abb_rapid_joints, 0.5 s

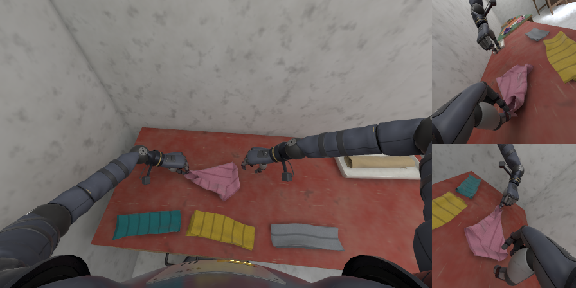R joints 82 42 -133 92 -18 12 84, 467 -147 932, 3 9 -100, 26 96 10, 22, tips 15 21 124, 16 72 125, 6 44 74, -10 40 66, -22 39 59. L joints 27 35 -49 72 97 -51 -81, 483 145 872, 4 -21 -98, -16 96 -21, 0, tips 15 -41 125, 17 -56 126, 7 -45 63, -10 -43 56, -22 -42 50. Torso joints 894. Base. Head 0 54. Camera 123 0 1596, 58 0 -81, 0 -100 0
T_ROB_R: MoveAbsJ [81.9,41.9,-132.6,92.1,-18.2,11.8,84.0], vmax, fine, tool0;
T_ROB_R: g_MoveTo 21.5;
T_ROB_R: Set_thumb [14.9,21.3,124.1];
T_ROB_R: Set_index [15.5,72.1,125.3];
T_ROB_R: Set_middle [6.4,43.6,74.2];
T_ROB_R: Set_ring [-10.0,40.2,66.1];
T_ROB_R: Set_little [-21.6,38.7,59.3];
T_ROB_L: MoveAbsJ [26.6,35.2,-49.3,72.3,97.3,-51.3,-81.2], vmax, fine, tool0;
T_ROB_L: g_MoveTo 0.0;
T_ROB_L: Set_thumb [15.1,-40.7,124.5];
T_ROB_L: Set_index [17.3,-55.5,125.8];
T_ROB_L: Set_middle [6.6,-44.9,62.7];
T_ROB_L: Set_ring [-10.1,-43.3,55.8];
T_ROB_L: Set_little [-21.7,-41.6,50.5];
Set_torso [893.9];
Set_base [0.0,0.0,0.0];
Set_head [0.0,54.3];

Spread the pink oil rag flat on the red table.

T_ROB_R: MoveAbsJ [81.8,41.8,-132.4,92.1,-18.2,11.7,84.0], vmax, fine, tool0;
T_ROB_R: g_MoveTo 22.0;
T_ROB_R: Set_thumb [15.0,20.9,124.1];
T_ROB_R: Set_index [15.5,72.2,125.3];
T_ROB_R: Set_middle [6.3,43.7,74.6];
T_ROB_R: Set_ring [-10.0,40.3,66.3];
T_ROB_R: Set_little [-21.1,38.7,58.8];
T_ROB_L: MoveAbsJ [26.7,35.1,-49.3,72.2,97.2,-51.3,-81.1], vmax, fine, tool0;
T_ROB_L: Set_thumb [17.8,-65.0,113.8];
T_ROB_L: Set_index [20.3,-31.5,114.6];
T_ROB_L: Set_middle [6.6,-44.4,63.0];
T_ROB_L: Set_ring [-10.2,-43.0,55.8];
T_ROB_L: Set_little [-21.4,-41.7,50.5];
Set_head [-0.1,54.3];
